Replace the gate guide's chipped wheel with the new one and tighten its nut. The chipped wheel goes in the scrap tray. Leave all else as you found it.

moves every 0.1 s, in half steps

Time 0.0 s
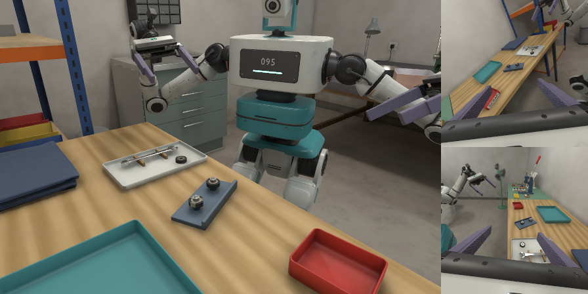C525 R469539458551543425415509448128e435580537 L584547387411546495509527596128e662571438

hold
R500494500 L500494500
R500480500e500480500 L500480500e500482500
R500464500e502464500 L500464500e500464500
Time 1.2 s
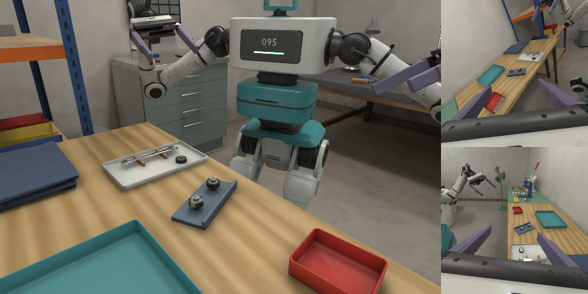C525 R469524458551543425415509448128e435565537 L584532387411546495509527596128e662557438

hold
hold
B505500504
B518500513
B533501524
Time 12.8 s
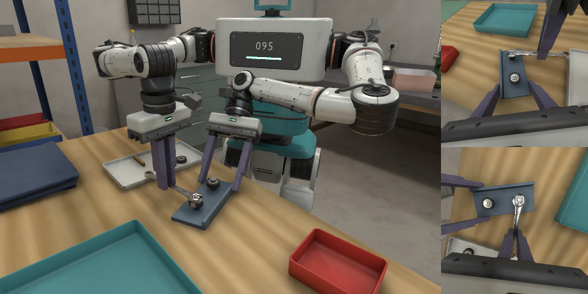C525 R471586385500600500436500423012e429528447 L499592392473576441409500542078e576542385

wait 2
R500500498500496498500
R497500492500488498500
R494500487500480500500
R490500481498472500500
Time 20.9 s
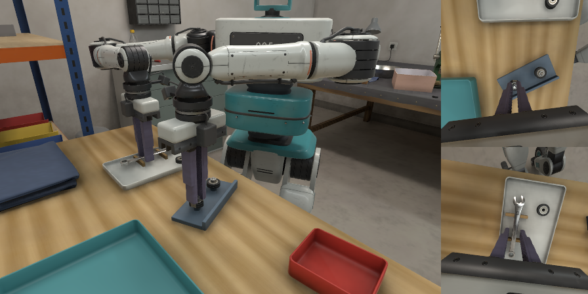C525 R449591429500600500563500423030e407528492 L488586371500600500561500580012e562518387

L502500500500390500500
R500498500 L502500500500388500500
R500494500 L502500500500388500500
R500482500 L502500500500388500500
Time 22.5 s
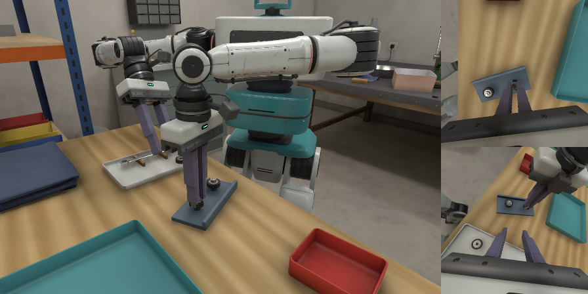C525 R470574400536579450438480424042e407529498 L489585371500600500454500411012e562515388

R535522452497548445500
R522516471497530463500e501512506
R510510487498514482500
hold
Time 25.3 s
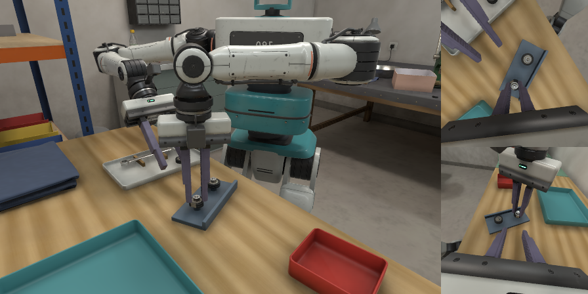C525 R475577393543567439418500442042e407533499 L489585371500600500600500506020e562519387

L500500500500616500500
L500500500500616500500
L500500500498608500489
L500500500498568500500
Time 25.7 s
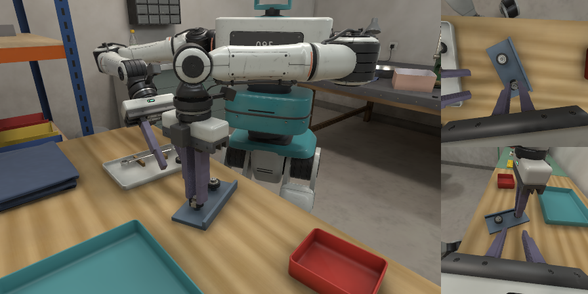C525 R475577393543567439418500442042e407533499 L489585371500600500570500429020e562519387

L500500500500524500500
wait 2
L500500500500500500500
L500500500500500500497
L500500500500500500497
L500500500500500500497
L500500500500500500497
L500500500500500500505
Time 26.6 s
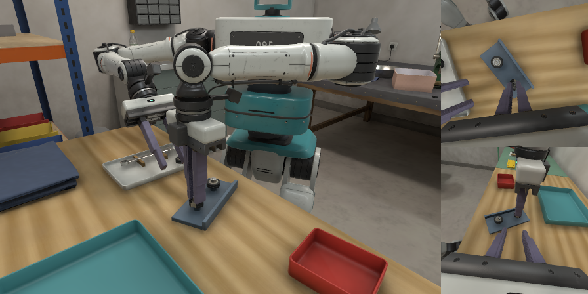C525 R475577393543567439418500442042e407533499 L489585371499600500562500422012e562519387

hold
hold
L500500500500452500500
L500500500500402500500
L500500500502386500500
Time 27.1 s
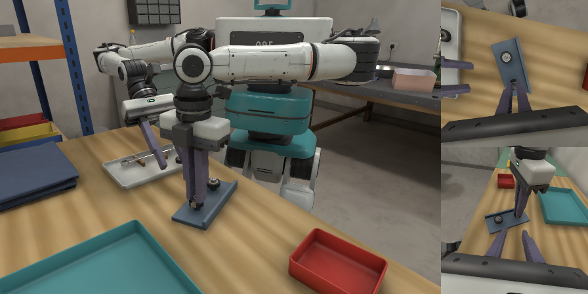C525 R475577393543567439418500442042e407533499 L489585371500600499591500457012e562519387

L500500500502384500500
L500500500500384500500
L500500500500384500500
L500500500500384500500
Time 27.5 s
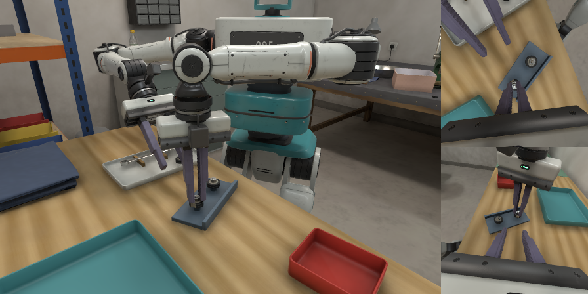C525 R475577393543567439418500442042e407533499 L489585371500600500591500542012e562519387

L500500500500384502500
L500500500500384502500
L500500500502382502500
L500500500502382500500
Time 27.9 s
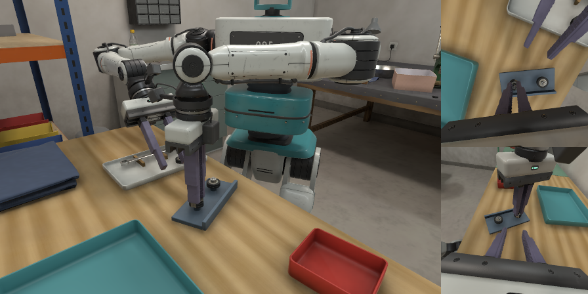C525 R475577393543567439418500442042e407533499 L489585371500600500526500597012e562518387

L500500500500384500500
L500500500500384500500
L500500500500384502500
L500500500500384500500
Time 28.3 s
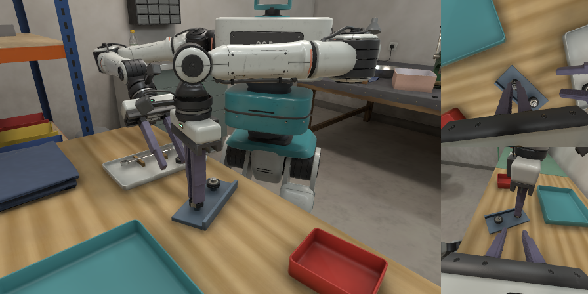C525 R475577393543567439418500442042e407533499 L489585371500600499443500582012e562518387

L500500500500384500500
L500500500500384502500
L500500500500384502500
L500500500502384500500e500490502
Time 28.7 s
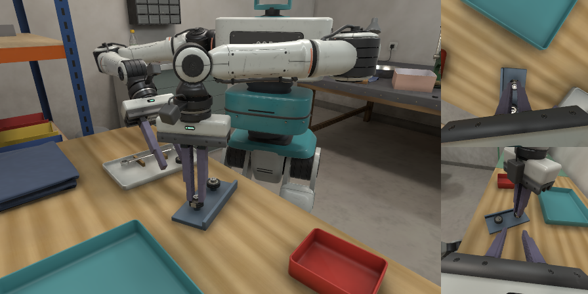C525 R475577393543567439418500442042e407533499 L489585371500600499400500510012e562517387

L500500500502384500500
L500500500500382500500
L500500500500382500500
L500500500500384500500
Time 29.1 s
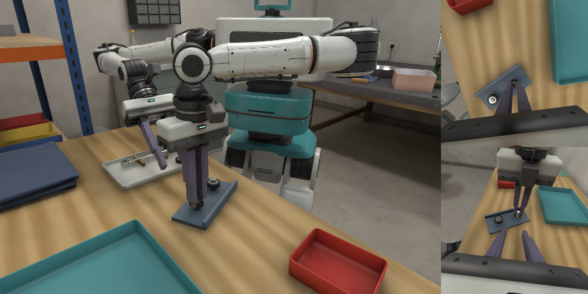C525 R475577393543567439418500442042e407533499 L489585371500600500429500430012e562515388

L500500500500392500510
L500500500500432500508
L500500500500476500500
hold
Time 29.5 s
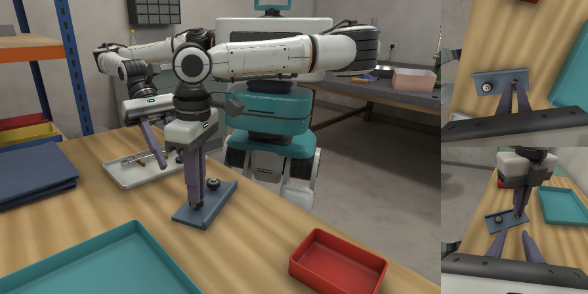C525 R475577393543567439418500442042e407533499 L489585371500600500463500407019e562515388

hold
hold
L500500500500508500500
L500500500500548500500
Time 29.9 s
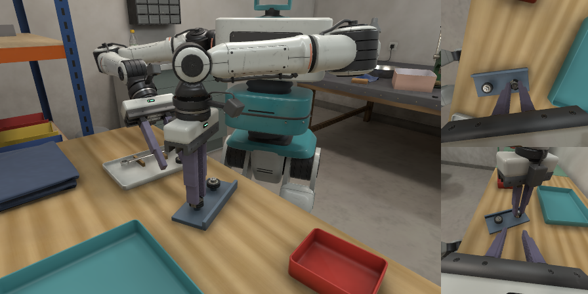C525 R475577393543567439418500442042e407533499 L489585371500600500457500410020e562515388

L500500500500592500500
L500500500500612500500
L500500500500616500500
L502502500500616500500
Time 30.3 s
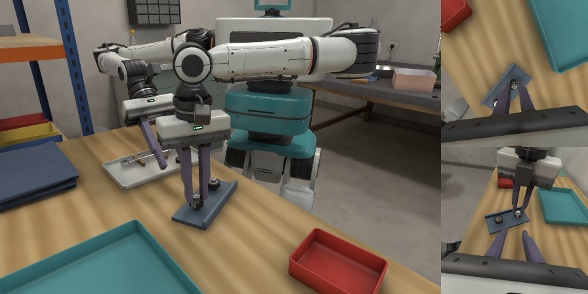C525 R475577393543567439418500442042e407533499 L489585371500600500404500471020e562516388

L502500500500616500500
L500500500498616500500
L498500500498616500500
L500500500500616500500
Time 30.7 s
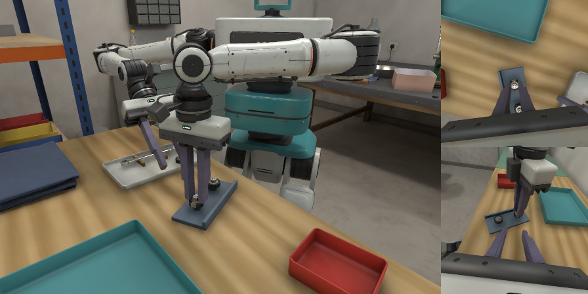C525 R475577393543567439418500442042e407533499 L489585371500600500416500554020e562517387

L500500500500616500500
L500500500500618500500
L500500500500618500500
L500500500500616500500
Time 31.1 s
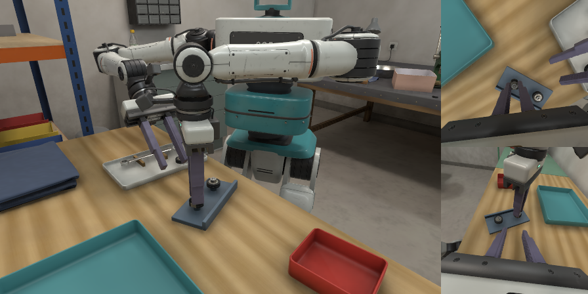C525 R475577393543567439418500442042e407533499 L489585371500600500488500599020e562517387

L500500500498616500500
L500500500498616500500
L500500500500616498500
L500500500500616498500
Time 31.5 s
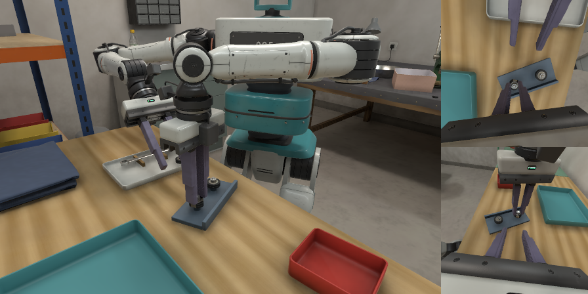C525 R475577393543567439418500442042e407533499 L489585371500600500568500573020e562518387

L500500500500616500500
L500500500500616500500
L500500500500616500500
L500500500498616500500
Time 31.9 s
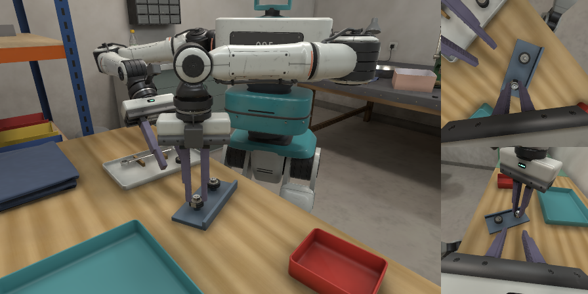C525 R475577393543567439418500442042e407533499 L489585371500600500600500495020e562519387

L500500500498616500500
L500500500500616498500
L500500500500610498489
L500500500500568500500
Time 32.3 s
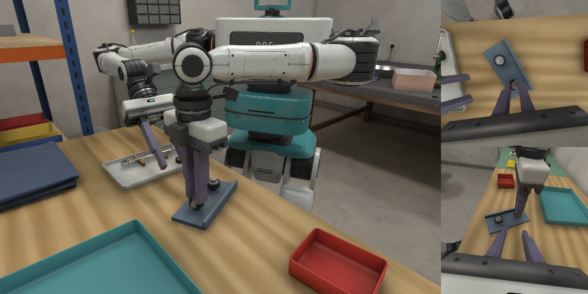C525 R475577393543567439418500442042e407533499 L489585371500600500565500424020e562519387

L500500500500524500500
hold
hold
hold
L500500500500452500500
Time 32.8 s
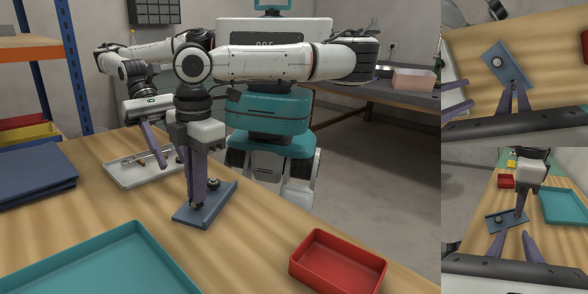C525 R475577393543567439418500442042e407533499 L489585371500600500562500422012e562519387

L500500500500404500500
L500500500500386500500
L500500500500384500500
L500500500500382500500
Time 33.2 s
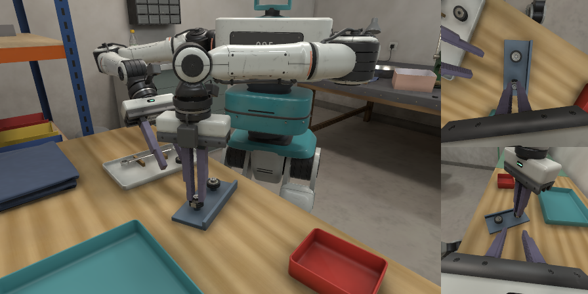C525 R475577393543567439418500442042e407533499 L489585371500600500599500488012e562519387

L500500500500382502500
L500500500500384502500
L500500500500384500500
L500500500500384500500
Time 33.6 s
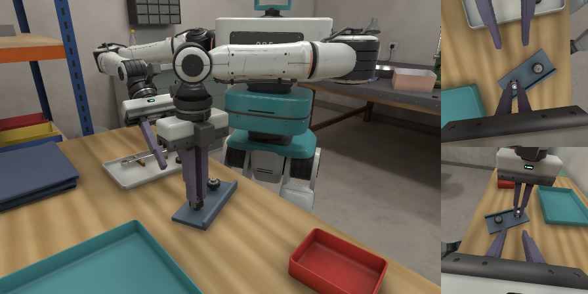C525 R475577393543567439418500442042e407533499 L489585371500600500573500569012e562518387

L502500500500384502500
L502500500502384502500
L502500500502384500500
L502500500502384500500
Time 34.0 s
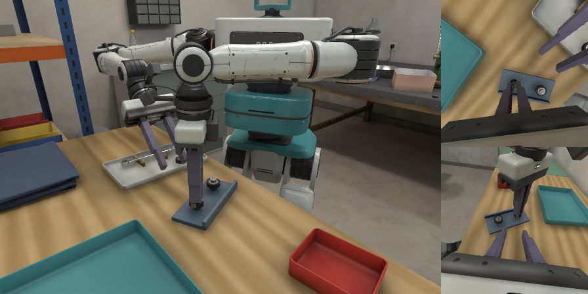C525 R475577393543567439418500442042e407533499 L488585371499600500494500600012e562518387

L502500500500384500500
L502500502500384500500
L502500502502382500500
L502500502502382500500
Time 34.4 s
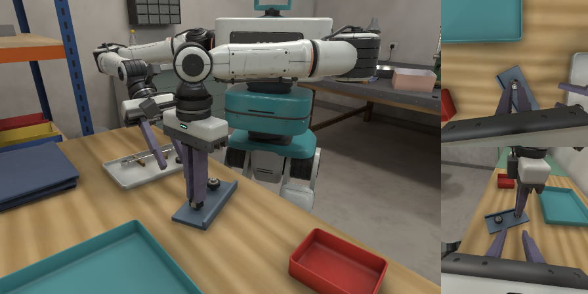C525 R475577393543567439418500442042e407533499 L489585371499600499420500559012e562517387

L502500502502384500500
L502500502502384500500
L500500502502384500500
L500500502502384500500e498490502
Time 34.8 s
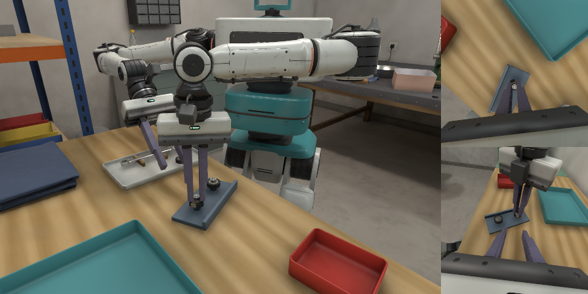C525 R475577393543567439418500442042e407533499 L489585371500600500403499477012e562517387

L500500502500384500500
L500500502500384500500
L500500502502392500510
L500500502502432500508
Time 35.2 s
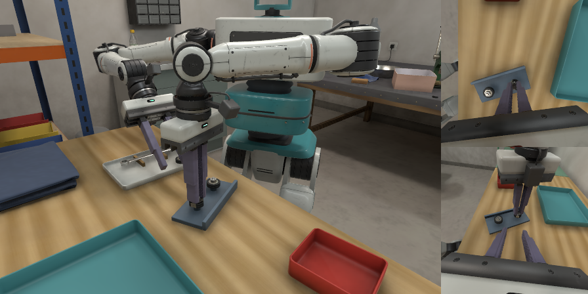C525 R475577393543567439418500442042e407533499 L489585371500600500453500412012e562515388

L500500502500476500500
hold
L500500498500508500500
L500500498500548500500
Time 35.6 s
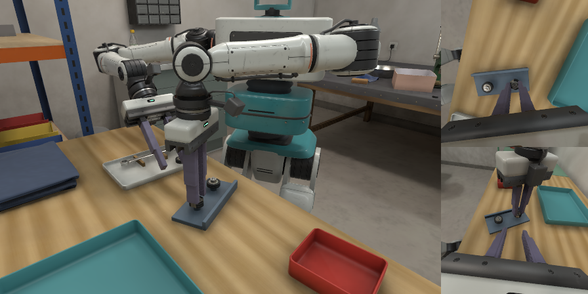C525 R475577394543567439418500442042e407533499 L489585371500600500461500408020e562515388

L500500500500592500500
L500500500500612500500
L500500500500616500500
L500500500500616500500
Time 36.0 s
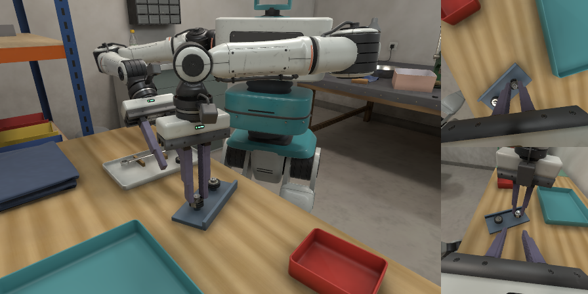C525 R475577393543567439418500442042e407533499 L489585372500600500408500460020e562516387

L500500498498616500500
L500500498498616500500
L500500500500616500500
L500500500500616500500
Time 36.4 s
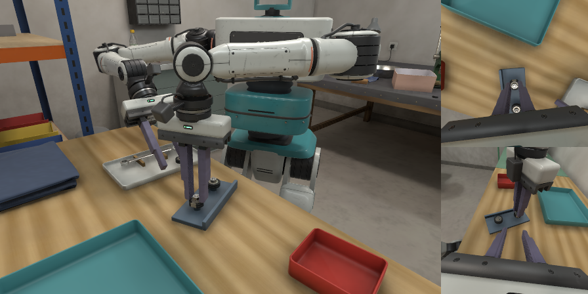C525 R475577393543567439418500442042e407533499 L489585371500600500411500545020e562517387

L500500500498618500500
L500500500498618500500
L500500500500616498500
L500500500500616498500
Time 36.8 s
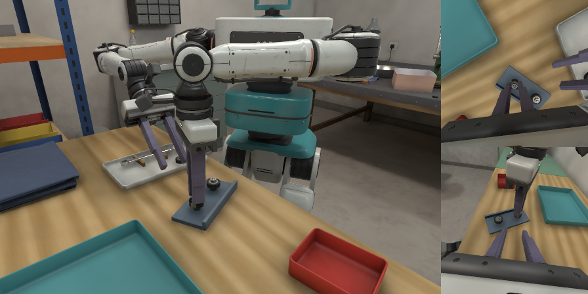C525 R475577393543567439418500442042e407533499 L489585371500600500477500597020e562517387

L500500502500616500500
L500500500500616500500
L500500500500616500500
L500500500500616500500
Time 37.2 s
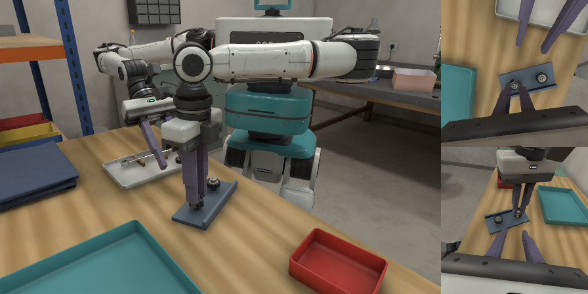C525 R475577393543567439418500442042e407533499 L489585371500600500560500580020e562518387

L500500500498616500500
L500500500498616500500
L500500500500616498500
L500500500500616498500
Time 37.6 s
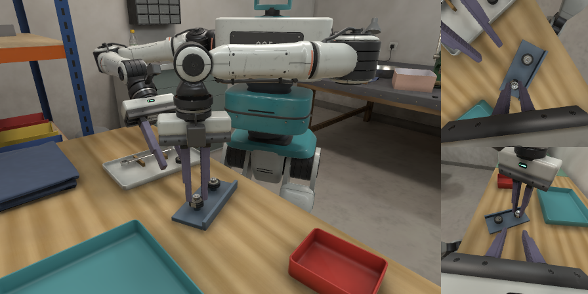C525 R475577393543567439418500442042e407533499 L489585371500600500600500506020e562518387

L500500500500618500500
L500500500500618500500
L500500500498608500489
L500500500498568500500
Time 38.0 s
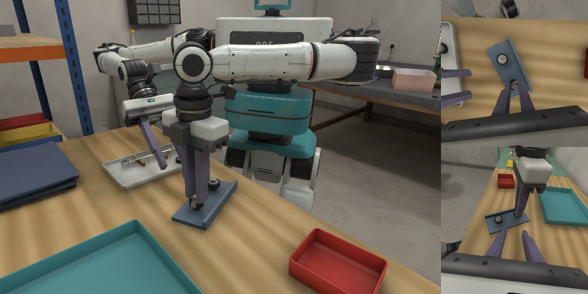C525 R475577393543567439418500442042e407533499 L489585371500600500570500429020e562519387

hold
hold
hold
hold
L500502500500500500497
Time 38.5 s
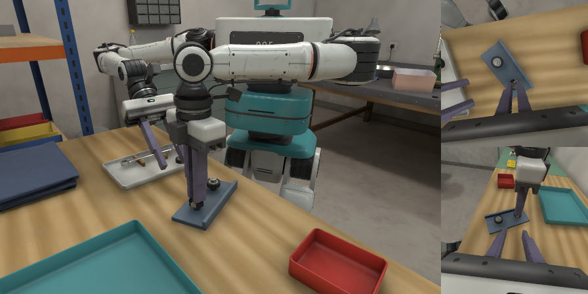C525 R475577393543567439418500442042e407533499 L489585371500600499562500422012e562519387

L500502500500500500497
L500500500500500500497
L500500500500500500497
L500500500500500500505
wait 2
L500500500500452500500
L500500500502404500500
L500500500502386500500
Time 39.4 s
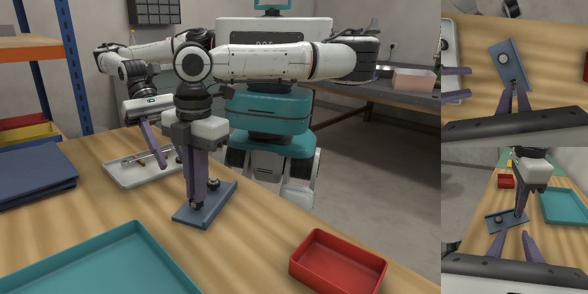C525 R475577393543567439418500442042e407533499 L489585371500600500585500448012e562519387

L500500500500384500500
L500500500500382500500
L500500500500384502500
L500500500500384502500
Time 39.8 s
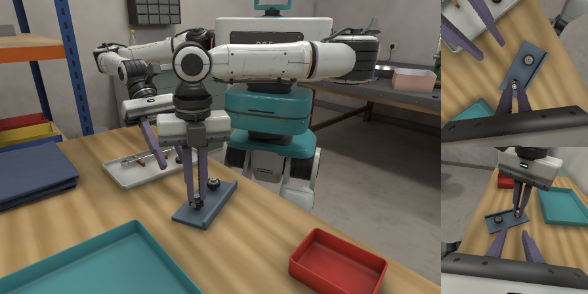C525 R475577393543567439418500442042e407533499 L489585371500600499595500531012e562518387

L500500500502384500500
L502500500502384500500
L502500500500384500500
L502500500500382500500
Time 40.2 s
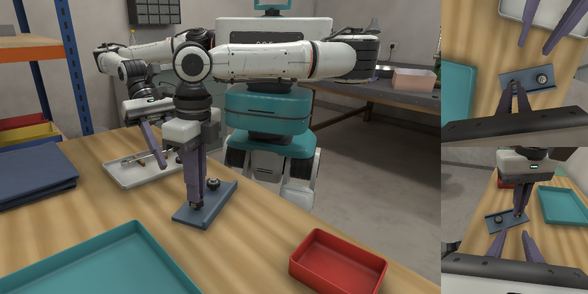C525 R475577393543567439418500442042e407533499 L488585371500600500537500593012e562518387

L502500500500382500500
L502500500500384500500
L502500500500384500500
L502500500500384500500
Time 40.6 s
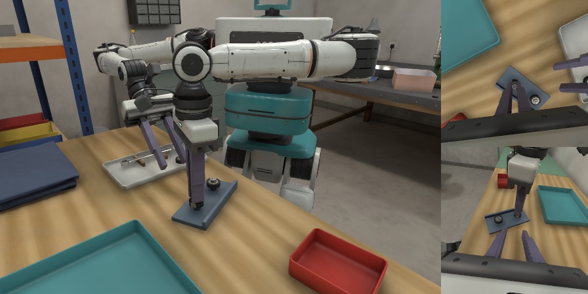C525 R475577393543567439418500442042e407533499 L489585371500600500452500588012e562517387

L502500502500384500500
L502500502500384502500
L502500502502384502500
L502500502502384500500
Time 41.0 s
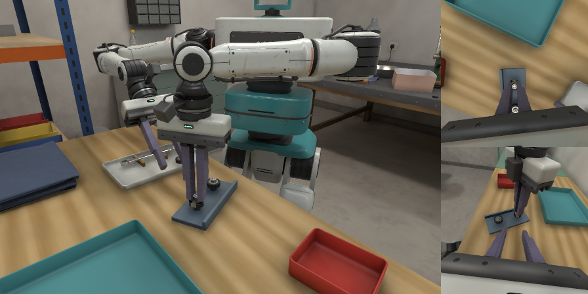C525 R475577393543567439418500442042e407533499 L489585371499600499402500520012e563517387

L502500502502384500500
L500500502502384500500e498492502
L500500502502384500500
L500500502500382500500
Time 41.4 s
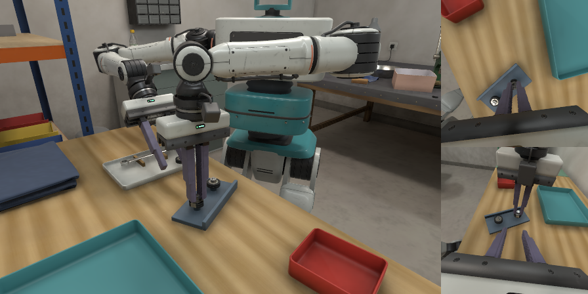C525 R475577393543567439418500442042e407533499 L489585371500600500421499438012e562516387

L500500502502390500510
L500500502502432500508
L500500502500476500500
hold
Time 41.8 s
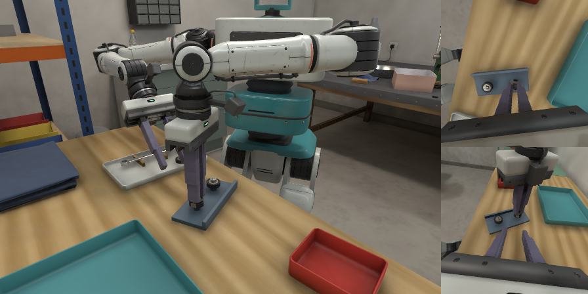C525 R475577393543567439418500442042e407533499 L489585372500600500464500407022e562515388

hold
hold
L500500498500508500500
L500502498500548500500
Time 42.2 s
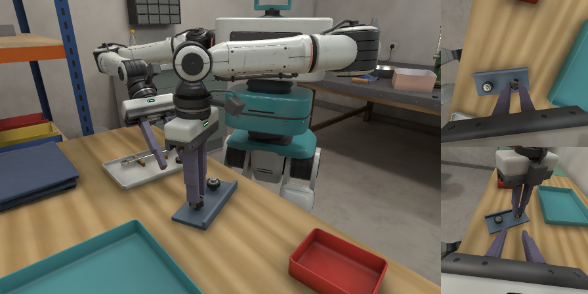C525 R475577393543567439418500442042e407533499 L489585371500600499461499408020e562515388

L500502500500592500500
L500500500500612500500
L500498500500616500500
L500500500500616500500
